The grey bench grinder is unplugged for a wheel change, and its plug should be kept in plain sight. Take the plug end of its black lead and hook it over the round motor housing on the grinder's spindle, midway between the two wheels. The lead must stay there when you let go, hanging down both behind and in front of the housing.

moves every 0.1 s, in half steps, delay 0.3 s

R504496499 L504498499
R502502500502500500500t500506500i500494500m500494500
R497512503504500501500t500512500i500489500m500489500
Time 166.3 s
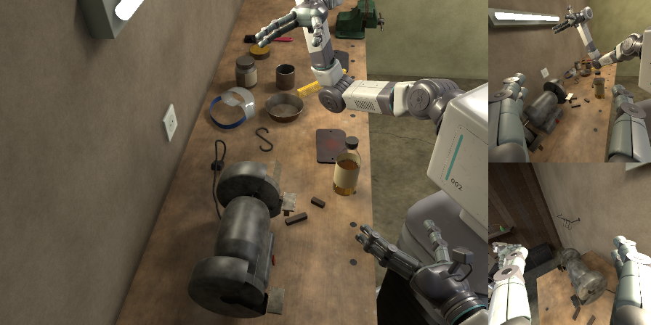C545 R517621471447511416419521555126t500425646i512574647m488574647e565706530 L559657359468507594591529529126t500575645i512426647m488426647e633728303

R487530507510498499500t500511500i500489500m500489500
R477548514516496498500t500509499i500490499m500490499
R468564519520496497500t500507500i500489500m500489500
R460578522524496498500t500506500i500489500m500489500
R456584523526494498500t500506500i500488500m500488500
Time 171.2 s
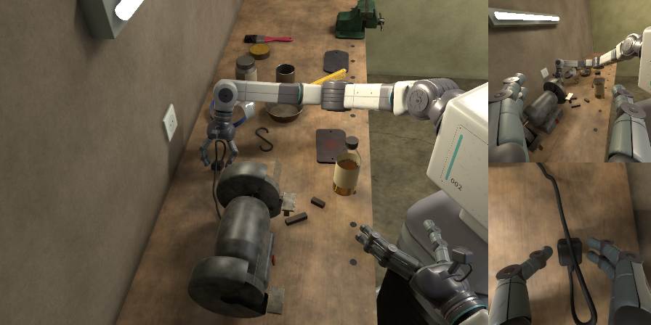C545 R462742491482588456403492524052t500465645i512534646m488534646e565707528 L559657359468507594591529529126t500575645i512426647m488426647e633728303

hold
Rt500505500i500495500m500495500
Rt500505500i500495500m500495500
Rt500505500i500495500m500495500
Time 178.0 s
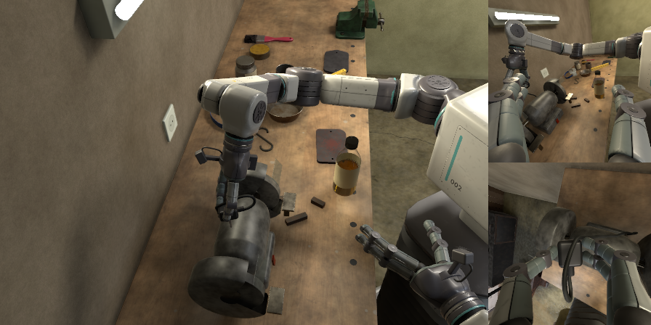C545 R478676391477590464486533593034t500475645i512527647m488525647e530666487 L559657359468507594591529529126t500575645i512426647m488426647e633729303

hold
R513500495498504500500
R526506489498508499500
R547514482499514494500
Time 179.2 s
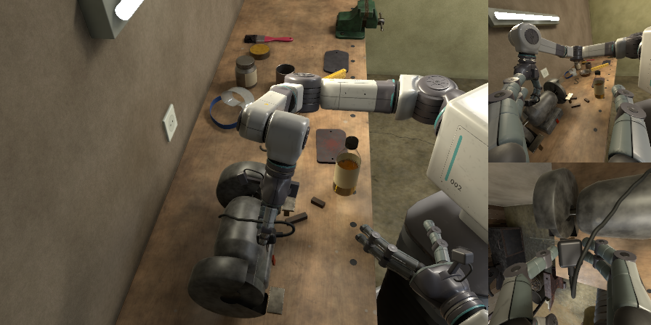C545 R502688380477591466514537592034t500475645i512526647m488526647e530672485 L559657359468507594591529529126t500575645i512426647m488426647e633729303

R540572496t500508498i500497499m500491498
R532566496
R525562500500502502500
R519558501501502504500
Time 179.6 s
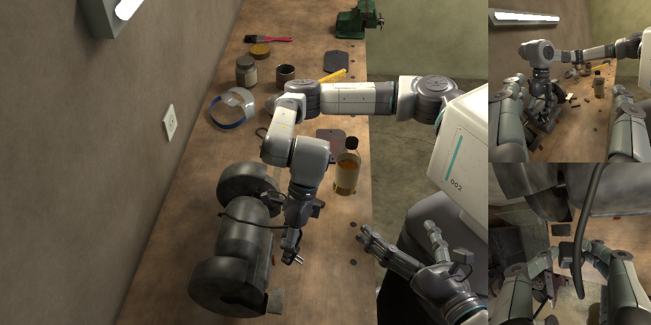C545 R512701378479592466517538591030t500476645i512520645m488526647e530677487 L559657359468507594591529529126t500575645i512426647m488426647e633729303

R513554503501502506500
R511552501504502507500
R509548502504504509500
R507546502504504509500
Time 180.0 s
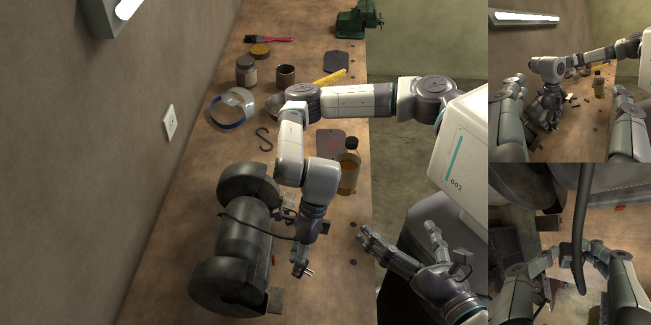C545 R517715377478591466517538591029t500477645i512518645m488527647e532683489 L559657359468507594591529529126t500575645i512426647m488426647e633729303

R503544503505504511500
R501540504507504513500
R499536504510506514500
R498530509512506514500
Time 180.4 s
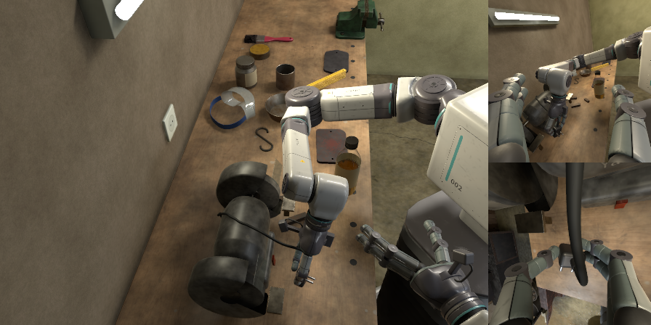C545 R518728378471591470517536592029t500477645i512518645m488527647e532686489 L559657359468507594591529529126t500575645i512426647m488426647e633729303

R498526515513504511500
R497516528515504511500
R495504536519504510500
R496498540520504507500
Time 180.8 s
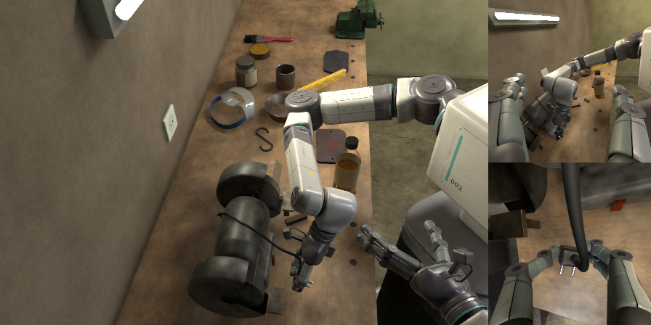C545 R517735380462590478517531594029t500477645i512518645m488527647e532687486 L559657359468507594591529529126t500575645i512426647m488426647e633729303

R495494536517502504500
R497494530513502503500
R499496519509502502500
R501498510505500503500
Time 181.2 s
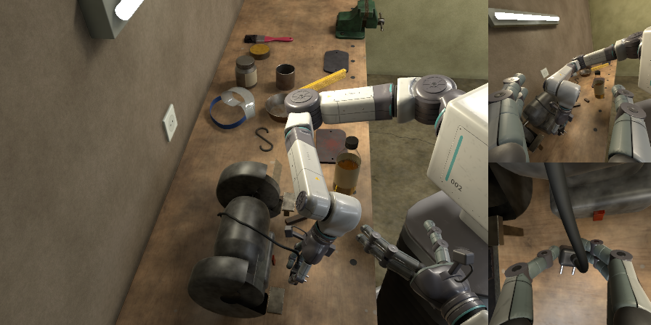C545 R516737386456589489517520596029t500477645i512518645m488527647e532686486 L559657359468507594591529529126t500575645i512426647m488426647e633729303

hold
R502496500500500500500
hold
hold
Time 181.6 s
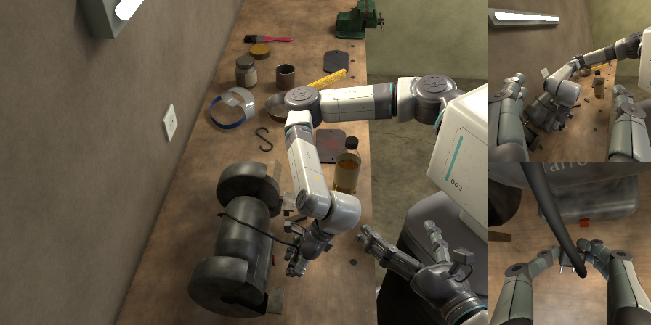C545 R515737391455589496518514597029t500477645i512518645m488527647e531685487 L559657359468507594591529529126t500575645i512426647m488426647e633729303

hold
hold
R503498503
hold
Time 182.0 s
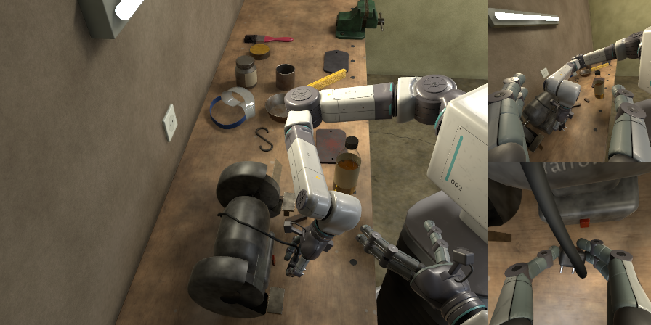C545 R515737391455589496518514597029t500477645i512518645m488527647e531685487 L559657359468507594591529529126t500575645i512426647m488426647e633729303

hold
hold
Rt500503499m500495499
Rt500501500m500499500
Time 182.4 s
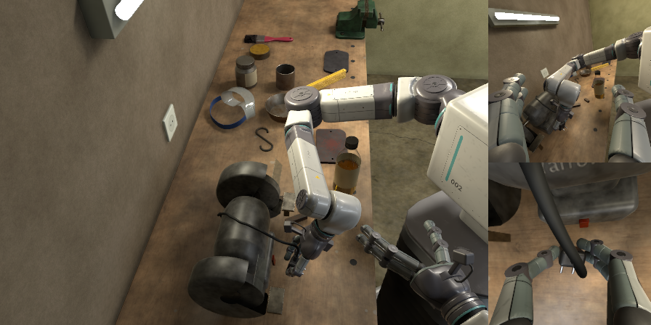C545 R515737391455589496518514597029t500477645i512518645m488527647e531685487 L559657359468507594591529529126t500575645i512426647m488426647e633729303

Rt500499500i500501500m500501500
Rt500499500i500502500m500502500
Rt500498500i500503500m500502500
Rt500497500i500504500m500503500
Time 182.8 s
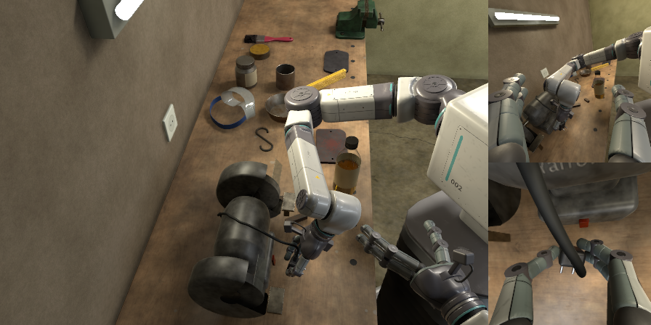C545 R515737391455589496518514597030t500476645i512518645m488527647e531685487 L559657359468507594591529529126t500575645i512426647m488426647e633729303

Rt500491500i500511501m500507499
Rt500489500i500514501m500508499
Ri500512501
Ri500509501
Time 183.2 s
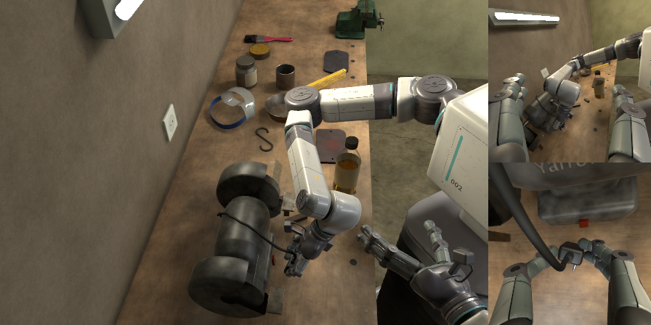C545 R515737391455589496518514597035t500474646i512521645m488530648e531685487 L559657359468507594591529529126t500575645i512426647m488426647e633729303

Ri500504501m500501500
Rm500499500
R504496501m500498500
R510494499
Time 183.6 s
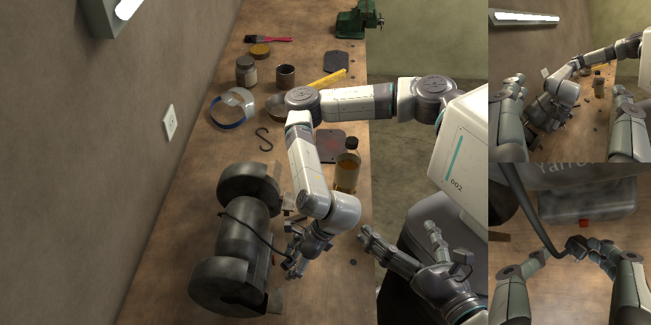C545 R515737391455589496518514597056t500464646i512535646m488537647e531685487 L559657359468507594591529529126t500575645i512426647m488426647e633729303

R520490499m500499500e499492494
R531484498
R543476497i500499500
R554472501
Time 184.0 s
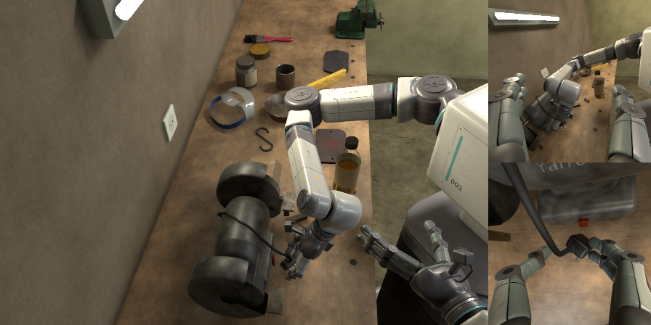C545 R515736391455589496518514597056t500463646i512536647m488536647e531685487 L559657359468507594591529529126t500575645i512426647m488426647e633729303

R559462506
R563454513
R564452517
R556456519e494468493
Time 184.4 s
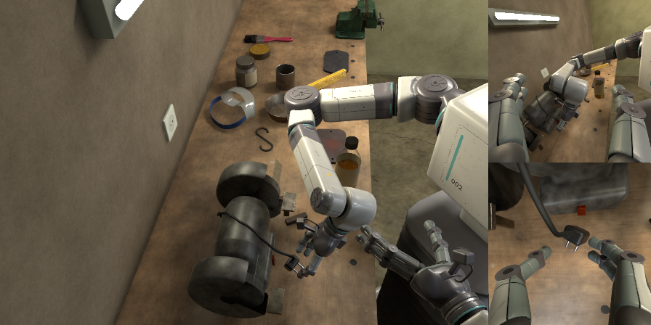C545 R523732390455589496518514597056t500463646i512536647m488536647e531683485 L559657359468507594591529529126t500575645i512426647m488426647e633728303

R546462517e495454495
R530474513e497462497
R518484508e500478498
Re500492498
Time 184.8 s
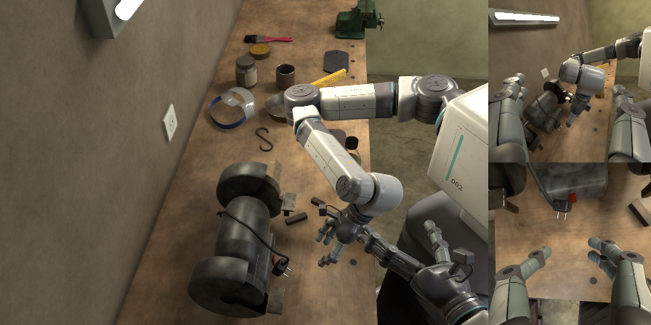C545 R536723393455589495518514597056t500463646i512536647m488536647e530679484 L559657359468507594591529529126t500575645i512426647m488426647e633728303

hold
hold
hold
hold
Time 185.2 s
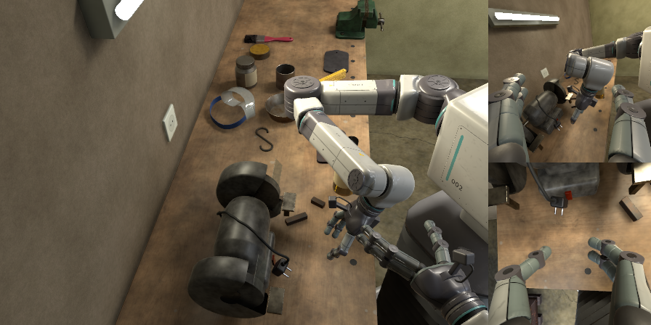C545 R540720395455589496518514597056t500463646i512536647m488536647e530673483 L559657359468507594591529529126t500575645i512426647m488426647e633728303

hold
hold
hold
hold
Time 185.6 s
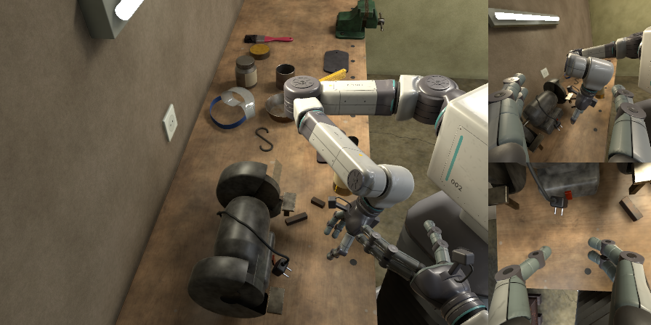C545 R540720395455589496518514597056t500463646i512536647m488536647e530673483 L559657359468507594591529529126t500575645i512426647m488426647e633728303

hold
hold
hold
hold
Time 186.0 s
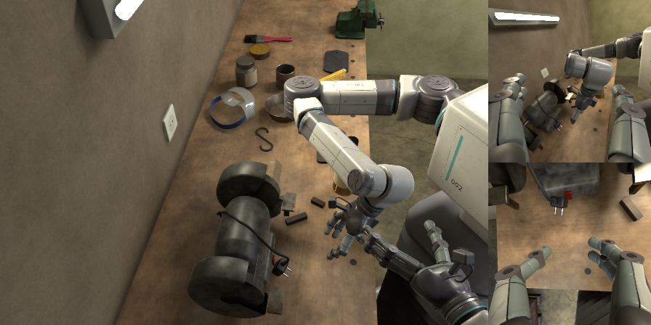C545 R540720395455589496518514597056t500463646i512536647m488536647e530673483 L559657359468507594591529529126t500575645i512426647m488426647e633728303

hold
hold
hold
hold
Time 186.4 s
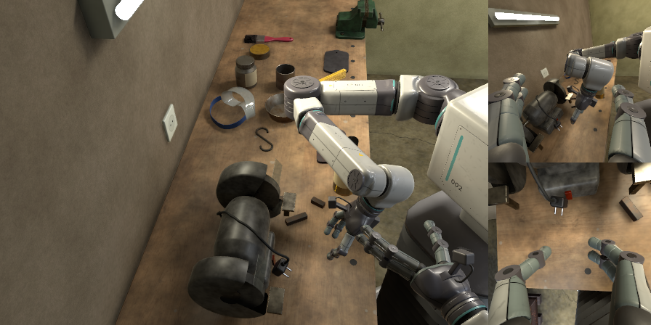C545 R540720395455589496518514597056t500463646i512536647m488536647e530673483 L559657359468507594591529529126t500575645i512426647m488426647e633728303

hold
hold
hold
hold
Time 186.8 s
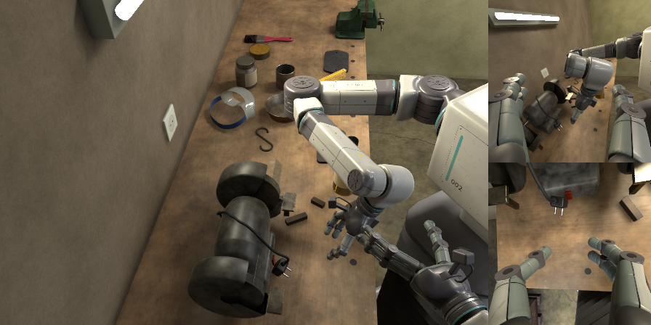C545 R540720395455589496518514597056t500463646i512536647m488536647e530673483 L559657359468507594591529529126t500575645i512426647m488426647e633728303

done
